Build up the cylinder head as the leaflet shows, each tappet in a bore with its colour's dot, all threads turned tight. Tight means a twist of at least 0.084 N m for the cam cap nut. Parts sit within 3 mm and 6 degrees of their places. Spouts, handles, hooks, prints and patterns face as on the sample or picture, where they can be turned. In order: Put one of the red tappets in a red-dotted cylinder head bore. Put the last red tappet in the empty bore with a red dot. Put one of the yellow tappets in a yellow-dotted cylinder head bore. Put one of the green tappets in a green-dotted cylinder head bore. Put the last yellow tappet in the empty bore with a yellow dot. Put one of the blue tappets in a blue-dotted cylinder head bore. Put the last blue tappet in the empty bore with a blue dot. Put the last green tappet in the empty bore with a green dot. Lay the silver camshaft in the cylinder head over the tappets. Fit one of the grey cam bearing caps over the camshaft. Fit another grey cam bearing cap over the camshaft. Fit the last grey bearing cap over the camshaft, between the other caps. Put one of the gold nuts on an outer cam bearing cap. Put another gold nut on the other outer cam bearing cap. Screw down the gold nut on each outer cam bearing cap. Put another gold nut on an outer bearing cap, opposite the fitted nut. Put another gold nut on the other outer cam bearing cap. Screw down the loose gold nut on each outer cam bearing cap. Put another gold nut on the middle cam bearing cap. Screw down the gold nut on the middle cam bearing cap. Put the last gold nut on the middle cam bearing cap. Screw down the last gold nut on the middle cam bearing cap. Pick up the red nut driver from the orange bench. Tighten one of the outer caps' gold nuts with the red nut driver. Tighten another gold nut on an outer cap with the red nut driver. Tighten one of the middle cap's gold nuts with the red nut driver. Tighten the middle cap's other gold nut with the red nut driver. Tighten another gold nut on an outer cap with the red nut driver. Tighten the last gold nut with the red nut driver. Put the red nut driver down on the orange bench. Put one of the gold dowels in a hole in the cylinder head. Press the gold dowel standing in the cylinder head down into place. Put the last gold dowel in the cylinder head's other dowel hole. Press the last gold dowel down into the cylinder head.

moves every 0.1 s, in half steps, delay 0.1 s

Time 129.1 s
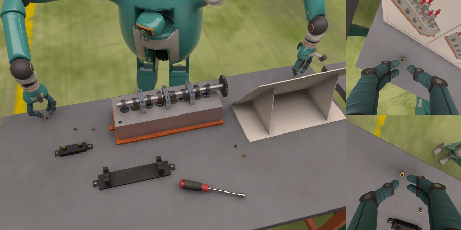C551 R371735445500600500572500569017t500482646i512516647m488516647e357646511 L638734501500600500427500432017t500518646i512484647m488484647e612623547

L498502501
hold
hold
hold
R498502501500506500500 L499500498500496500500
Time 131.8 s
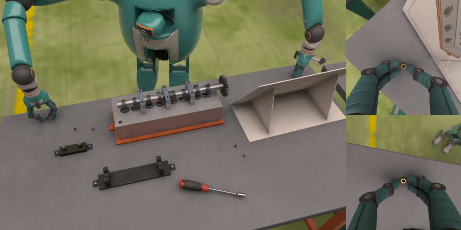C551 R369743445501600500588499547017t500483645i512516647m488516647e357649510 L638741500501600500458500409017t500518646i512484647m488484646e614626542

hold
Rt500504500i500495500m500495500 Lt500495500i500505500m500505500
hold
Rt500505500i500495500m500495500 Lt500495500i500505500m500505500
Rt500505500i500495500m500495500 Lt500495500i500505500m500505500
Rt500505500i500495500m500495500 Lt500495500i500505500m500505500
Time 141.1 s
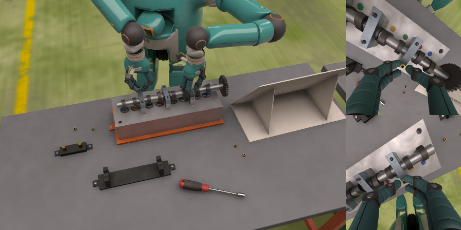C551 R468703449500600501400500501010t500485645i512513646m488513647e419608492 L518702444501600500557500582011t500515646i512486647m488487647e584657475

R492502498500384500500i500503501m500502500e454538478 L502500506501386502500t500501500i500499500
R493498497500386500500i500499500 L499498506500386500500
R495500496500386500500e471530486 L497500507500384500500
R495500496500386500500 L497502507500384500500
R497500495500384500500e478528489 L498502504502384499500
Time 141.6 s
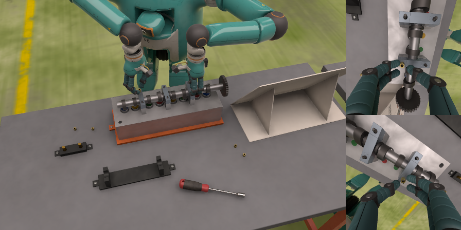C551 R467703448500600500452500412013t500484646i512515647m488514647e409617487 L518702446500600500455500589013t500516646i512485647m488486647e586656475

R498502494502384499500 L497500502502384499500
R498502494503386501500e488526489 L495500503500386500500
R499502496501386502500 L495500503500386500500
R502500496500386500500e492524491 L494500502500384500500
R504500495500384500500 L494500499500384500500
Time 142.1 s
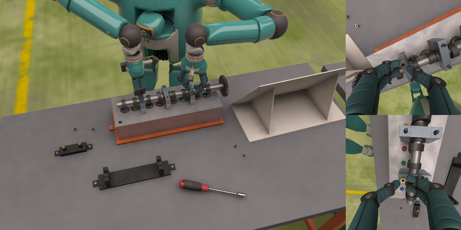C551 R466703447499600501554501416013t500484646i512514647m488514647e405624484 L517702446500600500400500503013t500516646i512485647m488486647e585655475

R504500495500384500500e494522492 L493500497500386500500
R505504497502386499500 L495502496500386500500
R506500498500386500500e497520492 L495500496500384500500
R504500499500384500500 L497498495500384500500
R506500501500384500500e498518494 L498500497500386500500
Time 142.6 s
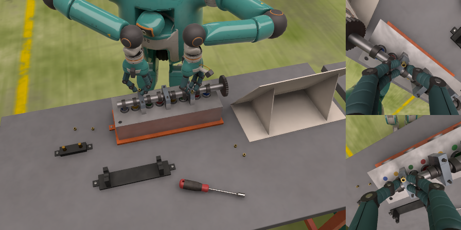C551 R468703446499600500600501508013t500484646i512514647m488514647e404631482 L516702445500600499450499414013t500516646i512485647m488486647e584653474

R506502501500386500500 L498502494502384499500
R504500502500386500500e498516494 L500500493501384502500e497488499
R503502505501386502500 L501500494500386500500
R503500505501384502500e498514497 L502500496500386500500
R503500505502384499500 L504500495500384500500
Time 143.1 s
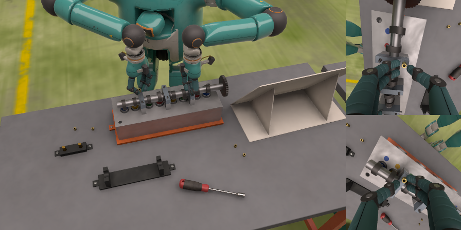C551 R469703447499600500541500591013t500484646i512514647m488514647e403635481 L516702444501600499552499414013t500516646i512485647m488486647e583651474

R501500504502384499500e493514497 L505500497500384500500
R499502506500386500500 L506500498502386499500
R501500504500416500500 L503500498500416500500
R501500502500460500500 L502498499500460500500
hold
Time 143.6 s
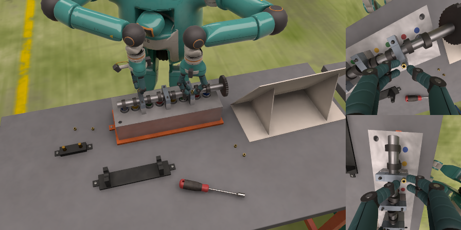C551 R469703448500600500462500592013t500484646i512514647m488514647e402639480 L517702443501600500598499479013t500516646i512485647m488486647e583650474

R500500500
Rt500501500i500498500m500499500 Lt500499500i500501500m500501500
R501500502t500505500i500494500m500494500 L501502497498500501500t500495500i500506500m500506500
L502504496
Rt500505500i500494500m500494500 L502504496t500495500i500506500m500506500
R501500502t500505500i500499500m500494500 Lt500495500i500506500m500506500
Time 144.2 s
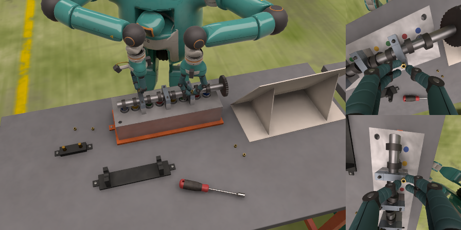C551 R469703448500600500461500592005t500488646i512511648m488510647e402639480 L517702443501600499598499480005t500512646i512489647m488490647e584650475

R502500499501530497500t500502499i500497498m500499499e501492502 L499500498501530502500t500498499i500503499m500502499
R502502496501576497500t500505497i500494497m500498498 L497500499498576501500t500495497i500505497m500503498
R499502496500606500500t500506497i500492497m500498498 L497502502498606501500t500492496i500508496m500504497
R498500494500614500500t500505498i500494498e507482503 L495500503500614500500i500509496
R498500494500616500500t500503499i500496499m500499500 L496500505500616500500i500510496m500503499
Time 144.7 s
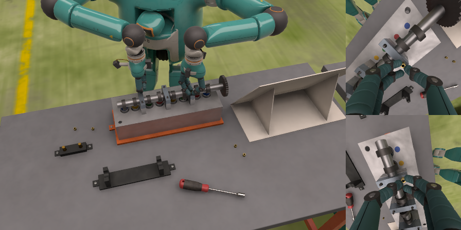C551 R470704447501600500518500598000t500490645i512510647m488505645e403636481 L516702443500600499571500429000t500509645i512490647m488496645e584652474

R497500495500616500500 L497500507498616501500e501500502
R496500498500614500500t500504498i500495498 L499500506498614501500
R496500498500614500500t500505498i500494498e505480507 L499500506498614501500
R494502499500616500500t500506497i500493497m500499499 L502500506497616499500
R496500501500616500500t500505498i500494498e503478508 L502500506497616499500
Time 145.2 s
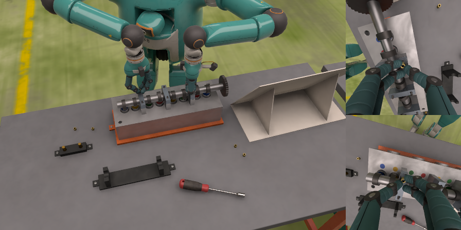C551 R468704446500600500595500531000t500490645i512510647m488505645e404631482 L516702444499600499472499404000t500509645i512490647m488498644e584653475

R494500502500616500500 L503500505500616500500
R497500502500614500500e503478508 L505500504500614500500
R498500504499614498500t500503499m500501501 L507500503498614501500
R499500506499616498500t500504498e507474510 L507500503498616501500
R499500506500616500500t500506497m500499500 L507500500497616499500
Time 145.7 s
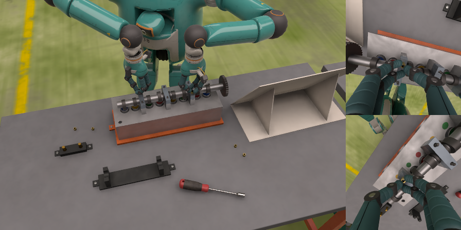C551 R467704447500600500572500431000t500490645i512510647m488504645e405625484 L517702446499600500402499479000t500509645i512490647m488498644e585655475

R500500507500614500500i500493497e511474509 L506500498497616499500
R502500506499614498500t500507497i500492496m500498499 L506500498500616500500
R503500505499616498500t500506498e514474510 L507500495500614500500
R505500504502616499500i500491496e521470513 L504500495498614501500
R505500504500614500500 L504500495498616501500
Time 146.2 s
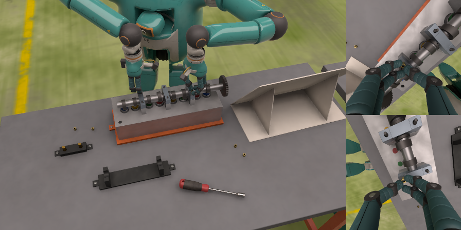C551 R467704448500600500474500404000t500492644i512510647m488503645e408618487 L518702445499600501435499576000t500509645i512490647m488498644e585657475

R507500503500614500500 L503500493498616501500
R507500503499614498500e525472512 L503500493498614501500
R508500502499614498500 L500500493497616499500e498500497
R507500500500614500500 L498500494497616499500
R507500500500616500500e536474514 L498500494500616500500
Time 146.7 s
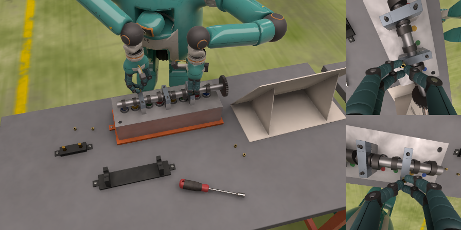C551 R468704449500600500403500476000t500493644i512511647m488503645e415611490 L518702444500600500536500593000t500509645i512490647m488498644e585658475

R507500500500616500500 L497500495500614500500
R506500498500586500500 L498500497498584501500
R504500499499538498500 L499500498500540500500
L500500500500510500500t500495498
R501500502502500499500 L500500500t500498499i500507497m500498501
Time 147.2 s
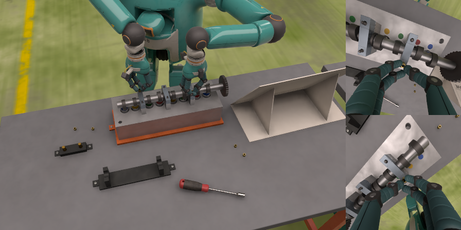C551 R469704449500600500411500546000t500493644i512511647m488503645e421607492 L518702443500600500588500547000t500509645i512490647m488498644e584659474

hold
Rt500503499 Li500506498m500498501
Rt500502499i500495498 Lt500499500i500503499m500499500
R503500501500496500500t500500499i500501500m500501500 L500498500500498500500t500499500i500499500m500501499
R501498502500466500500t500498500i500502500m500502500e494502499 L503498501500468500500t500501500i500498500m500500499
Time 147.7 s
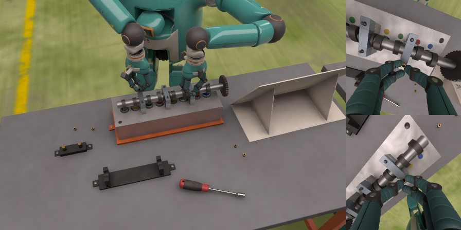C551 R469704449500600501411500546000t500492644i512511647m488503645e420607492 L518702443500600500588500548000t500510645i512490647m488496645e584659474

R498498504500422500500t500497500i500502500m500503500 L504498502500426500500t500502500i500497500m500498500
R495500503500396500500t500496500i500503499m500504500 L503498505502396499500t500504499i500496499m500496500
R493502500500388500500t500496500m500504500e467528484 L502500506502386499500t500504500m500496501
R493500497499384503500i500502499 L502500506500384500500i500498500m500494501
R493500497499384503500i500500501m500504501 L502500506500386500500m500494501
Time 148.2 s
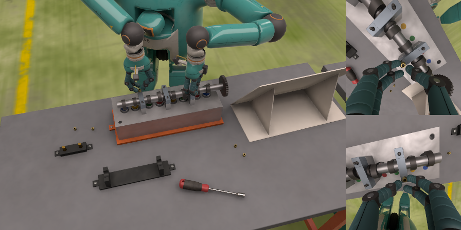C551 R468703449500600501405500469007t500488644i512516647m488508644e413613489 L518702444500600500528500596008t500514645i512485646m488493645e585658475

R493500497500386500500t500498501i500499500m500504501e475526488 L499500506502386499500m500494501
R494500495502386499500t500498501i500498500m500504502 L496500505502384499500i500501500
R497500495500384500500m500504501 L495500503500384500500e501488502
R497502495501386502500 L495502503500386500500
R499500496501386502500t500499500e489524491 L495500503500386500500
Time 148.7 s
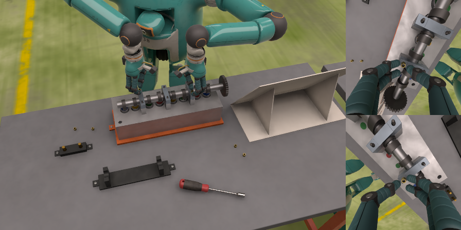C551 R467703448500600500482500402011t500485645i512515647m488513646e407621486 L518702445500600500429500570012t500515645i512486647m488487646e585655475

R501500494500384500500 L495500503502384499500
R503500493500384500500e492522491 L496498501502384499500
R501502494500386500500 L494500499500384500500
R505500497500386500500 L495500496500384500500
R505500497501384502500e497520492 L495500496502386499500
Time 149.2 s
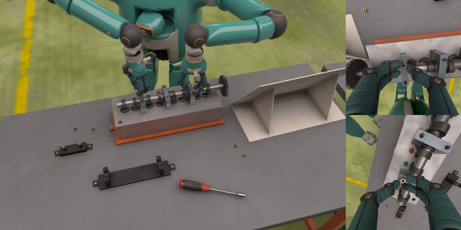C551 R467703447500600500578500437013t500485645i512515647m488514646e404628483 L517702446500600500404500471012t500515645i512486647m488486646e584654475

R504502499501384502500 L495502496502386499500
R506500498500384500500e498518494 L498500497500384500500
R506500501500386500500 L499498496500384500500
R506500501500386500500 L499500496502386499500
R505504504501386502500e498518494 L498502494502386499500e496488498
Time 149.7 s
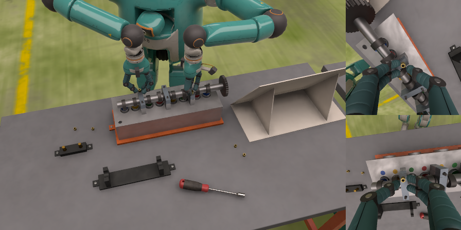C551 R469703446500600499592500539013t500485645i512515647m488514646e403634481 L516702444500600500480500402012t500515645i512486647m488486646e583653474

R504500502500384500500 L500500493500384500500
R503498505500384500500e498514497 L504498495500384500500
R502500506500386500500 L505500497502384499500
R502500506501384502500e498512497 L505500497502384499500
R499504506501384502500 L505502497502386499500
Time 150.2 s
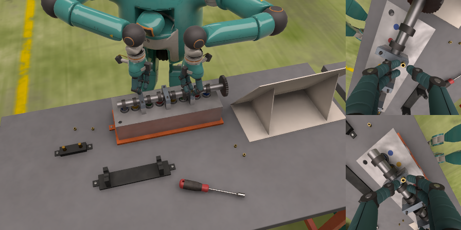C551 R469703448500600500510500599013t500485645i512515647m488514646e402638480 L516702443500600500577500436012t500515645i512486647m488486646e583651475

R499500503500414500500 L503500498500416500500
R499498503500462500500 L502498499500460500500
hold
R500500500500500500500
hold
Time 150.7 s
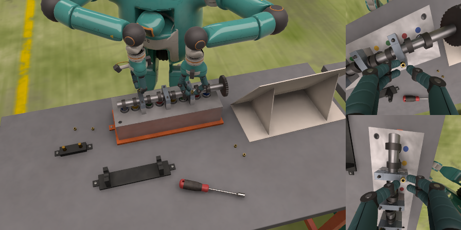C551 R469703448500600500462500592013t500485645i512515647m488514646e402639480 L517702443500600500598500480012t500515645i512486647m488486646e584650475

Ri500499500 Lt500499500i500501500
R502500499t500504501i500494500m500496501 L500500500499500498500t500495500i500506500m500504501
R502502499 L501502502
Rt500505500i500494500m500495500 L501504502497500499500t500495500i500506500m500505500
Rt500506499i500499499m500494499 Li500500499m500506499
R501500497500530500500t500504500m500494500e504492502 L500502500500530500500t500501500m500506500
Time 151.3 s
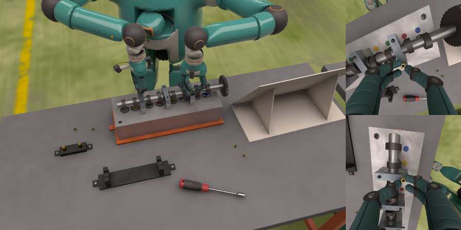C551 R470704448500600500462500592005t500489646i512511648m488510647e402640480 L517702443500600499598499480004t500511646i512489648m488491647e584650475

R501500494500576500500t500501500m500495500 L496502501500576500500t500498499i500505498m500501499
R501500494500604500500t500503498i500494498m500499499e505484504 L494500502500606500500t500494498i500508498m500502499
R498502494500612500500t500506497i500491498m500498498 L495500503500614500500t500491496i500510497m500503497
R497500495500614500500t500508496i500490497m500497497e502482503 L496500505500614500500t500491496
R497500495499616498500 L497500507500616500500i500510497m500503499
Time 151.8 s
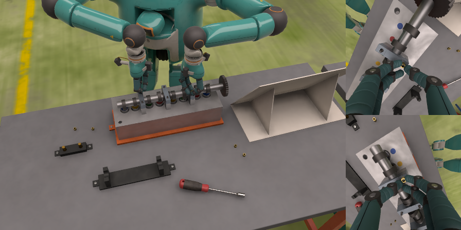C551 R469704447500600500538500592000t500491645i512511647m488504645e403636481 L516703443500600499554499416000t500509645i512490647m488496645e584652474

R495500496500616500500t500508496m500498499 L497500507500616500500
R496498498500616500500e505480507 L500500507499616498500e502500503
R494500499500616500500t500507497 L502500506497616499500i500509496
R496500501500614500500e503478508 L503500508498614501500
R497502502500614500500 L503502505500614500500
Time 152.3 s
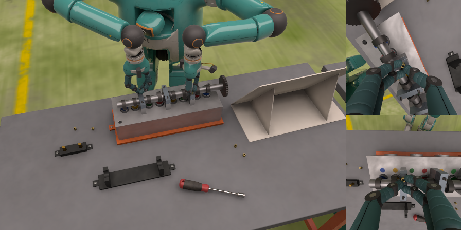C551 R468703446500600500600500510000t500493644i512510647m488503644e404631482 L516702445500600498452498413000t500509645i512490647m488497644e584653475

R497502502500616500500t500504498i500492497m500500501e503478508 L505502504502616499500
R496502505500616500500t500503499i500493498m500501501 L505502504500616500500
R497502507500616500500e506476508 L507500503500614500500
R500502507500614500500 L508500502500614500500
R502502506499614498500e510474510 L507502500500616500500
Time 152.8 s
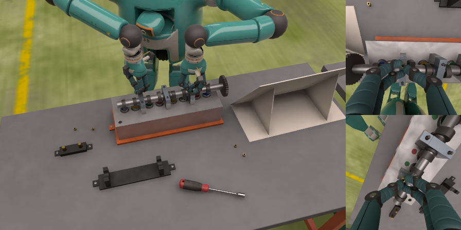C551 R467703447500600500556500417000t500492645i512510647m488504645e405625484 L517702446500600500400500500000t500508645i512490647m488497644e585655475

R503502508499614498500 L506500498498616501500
R505502507500614500500 L508500497498614501500
R505506507500616500500t500504499i500495498e520474508 L507502495500616500500t500494498i500510496
R506506505500616500500e524470510 L504500495499616498500e499498498
R506506505500614500500e524474510 L504500495497614499500
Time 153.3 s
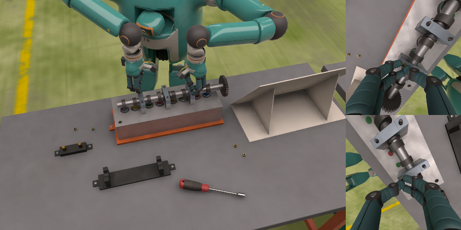C551 R467703448500600500454500411000t500495643i512506646m488505645e409617487 L518703445500600500453500588000t500508645i512490647m488497644e585656475

R507506503500614500500t500502499i500496498m500498499e527474511 L503500493498616501500
R507506503502616499500t500503499i500495498 L501502494500616500500
R507506503502616499500t500503499m500497499e530476511 L500500493500616500500
R507506503500614500500 L498500494499614498500
R508506502500614500500e539474515 L497500495499614498500
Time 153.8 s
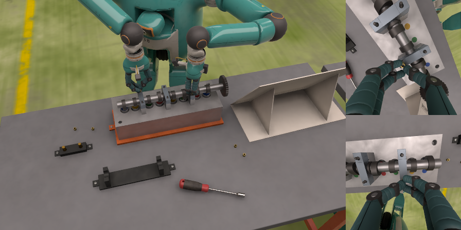C551 R468703448500600500400500498000t500496643i512507646m488505645e416610491 L518702444500600500555500584000t500508645i512490647m488497645e585658475

R508506502502586499500 L498500497500586500500
R507506503502538499500 L499500498500540500500
Lt500495498m500499500
Lt500498500i500508497m500498501
Rt500503498i500494497m500496498 Lt500499499i500507497m500497501
